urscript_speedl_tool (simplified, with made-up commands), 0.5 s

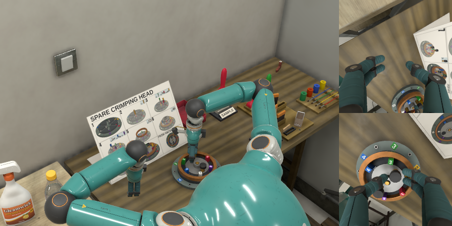R 113 1303 1363, 0 100 0, 10 0 100, 31, tips 0 -25 145, 12 23 146, -12 24 147. L -113 1274 1179, -11 95 28, -14 -29 95, 45, tips 0 31 145, 12 -31 146, -12 -31 146. Base. Camera 2172, 1 63 78, 100 -2 0

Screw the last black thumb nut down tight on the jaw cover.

right: speedl(in_tool([0.000, -0.001, 0.000, 0.00, 0.00, -1.88]), a=5)
right: rq_move(188)
right: set_thumb([0.000, 0.000, 0.000])
right: set_index([0.000, 0.000, 0.000])
right: set_middle([0.000, -0.002, 0.000])
left: speedl(in_tool([0.000, 0.000, 0.000, 0.00, 0.00, 0.00]), a=5)
left: rq_move(162)
left: set_thumb([0.000, 0.000, 0.000])
left: set_index([0.000, 0.000, 0.000])
left: set_middle([0.000, 0.000, 0.000])
set_base([0.000, 0.000, 0.000])
